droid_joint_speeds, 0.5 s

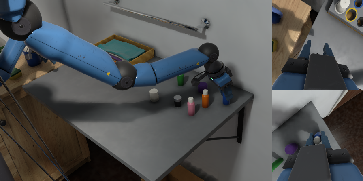R joints 28 38 57 0 -73 0, 655 -529 48, 33 -18 -93, -48 -88 0, 27. L joints 13 -12 132 0 -99 0, 410 289 92, 36 8 -93, 22 -98 0, 46. Torso joints 687. Base. Camera -323 -1035 846, 57 59 -57, 65 -75 -12

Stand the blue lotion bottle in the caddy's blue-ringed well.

[-0.01, -0.01, 0.32, 0.00, -0.31, -0.01, 0.78, 0.00, 0.00, 0.00, 0.00, 0.00, 0.00, 0.52, 0.000, 0.000, 0.000, 0.000]
